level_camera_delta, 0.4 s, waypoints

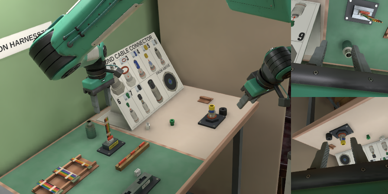R 278 573 1005, -29 83 48, -85 0 -53, 45. L -210 601 1108, 1 100 0, -60 0 -80, 51. Base. Camera 1528, -4 46 89, 100 9 0

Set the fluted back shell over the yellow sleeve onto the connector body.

R500500500500500500500 L440517501500500500500 B500500500
